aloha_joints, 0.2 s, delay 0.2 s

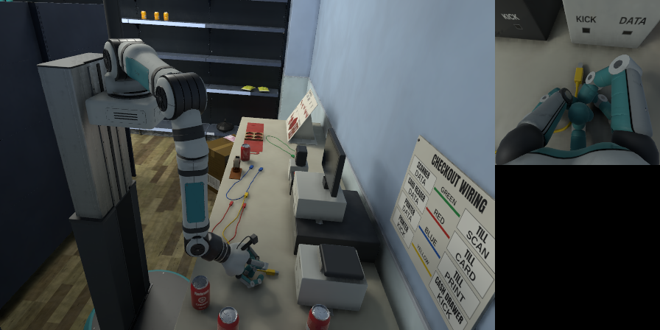R joints 47 89 90 116 53 -27, 531 -240 15, 77 22 -60, -37 -61 -70, 30, tips 0 25 109, 19 -10 106, 12 16 140, 15 -19 78, -33 -14 146. Torso joints 981. Base. Camera 507 -940 760, -5 88 -46, 99 9 5
[0.819, 1.545, 1.565, 2.019, 0.917, -0.466, 0.19, 0.000, 0.025, 0.109, 0.019, -0.010, 0.106, 0.012, 0.016, 0.140, 0.015, -0.019, 0.078, -0.033, -0.014, 0.146, 0.981, 0.000, 0.000, 0.000]

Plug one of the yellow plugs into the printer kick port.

[0.805, 1.479, 1.664, 2.110, 0.889, -0.524, 0.22, 0.000, 0.029, 0.100, 0.019, -0.010, 0.105, 0.013, 0.019, 0.142, 0.015, -0.019, 0.078, -0.034, -0.014, 0.146, 0.981, 0.000, 0.000, 0.000]
